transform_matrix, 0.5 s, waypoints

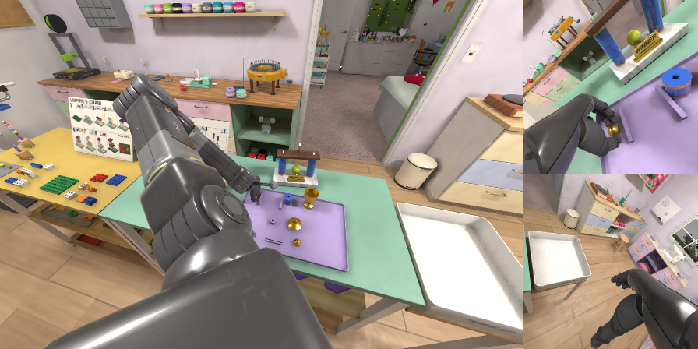R 456 -209 381, 0 0 -100, 100 0 0, 96, tips 15 -12 123, 21 106 124, 4 106 125, -13 107 122, -28 104 102. L 206 556 20, 0 0 -100, -56 -83 0, 20, tips 15 -28 125, 24 -62 125, 6 -63 125, -10 -40 66, -21 -39 60. Base. Head 66 42. Camera 31 77 613, 29 67 -68, 91 -41 -1
right matrix: 0.000 1.000 0.001 0.456 1.000 0.000 -0.001 -0.209 -0.001 0.001 -1.000 0.381; gripper: 0.096; thumb: 0.015 -0.012 0.123; index: 0.021 0.106 0.124; middle: 0.004 0.106 0.125; ring: -0.013 0.107 0.122; little: -0.028 0.104 0.102
left matrix: 0.826 -0.564 -0.002 0.206 -0.564 -0.826 0.001 0.556 -0.002 0.000 -1.000 0.020; gripper: 0.020; thumb: 0.015 -0.028 0.125; index: 0.024 -0.062 0.125; middle: 0.006 -0.063 0.125; ring: -0.010 -0.040 0.066; little: -0.021 -0.039 0.060
base: 0.000 0.000 0.000
head: 1.147 0.738

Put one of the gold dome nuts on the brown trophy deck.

right matrix: 0.000 1.000 0.000 0.455 1.000 0.000 0.000 -0.209 0.000 0.000 -1.000 0.381
left matrix: 0.842 -0.539 0.002 0.213 -0.539 -0.842 -0.002 0.556 0.003 0.001 -1.000 0.037; gripper: 0.003; thumb: 0.015 -0.037 0.122; index: 0.023 -0.059 0.124; middle: 0.007 -0.060 0.124; ring: -0.010 -0.040 0.061; little: -0.021 -0.040 0.055
